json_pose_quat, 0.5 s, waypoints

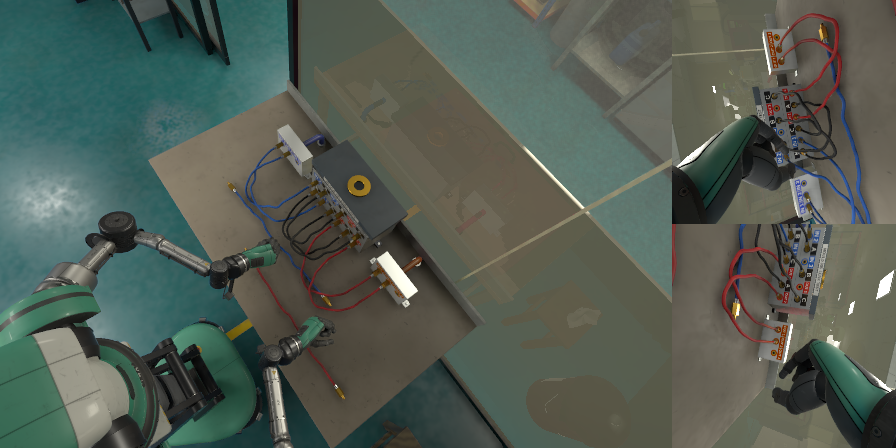R 560 -187 173, 54 -60 -59, 74 67 1, 7, tips 15 31 124, 15 62 125, 6 44 74, -10 40 66, -22 39 59. L 560 164 171, 53 60 -59, -75 66 -1, 6, tips 15 -32 124, 15 -62 125, 6 -44 74, -10 -41 66, -22 -39 60. Base. Camera 429 -212 1354, 28 24 -93, 81 -58 9
{"right": {"position": [0.560, -0.187, 0.173], "rotation": [0.417, 0.364, 0.812, -0.183], "gripper": 0.007, "thumb": [0.015, 0.031, 0.124], "index": [0.015, 0.062, 0.125], "middle": [0.006, 0.044, 0.074], "ring": [-0.010, 0.040, 0.066], "little": [-0.022, 0.039, 0.059]}, "left": {"position": [0.560, 0.164, 0.171], "rotation": [0.413, -0.370, 0.811, 0.184], "gripper": 0.006, "thumb": [0.015, -0.032, 0.124], "index": [0.015, -0.062, 0.125], "middle": [0.006, -0.044, 0.074], "ring": [-0.010, -0.041, 0.066], "little": [-0.022, -0.039, 0.060]}, "base": [0.000, 0.000, 0.000]}

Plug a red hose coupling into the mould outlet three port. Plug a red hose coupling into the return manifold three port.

{"right": {"position": [0.503, -0.296, 0.128], "rotation": [0.352, 0.570, 0.684, -0.287], "gripper": 0.006, "index": [0.015, 0.062, 0.126], "middle": [0.006, 0.043, 0.074], "little": [-0.021, 0.039, 0.059]}, "left": {"position": [0.502, 0.181, 0.128], "rotation": [0.351, -0.571, 0.684, 0.289], "middle": [0.006, -0.044, 0.073], "little": [-0.021, -0.039, 0.060]}}
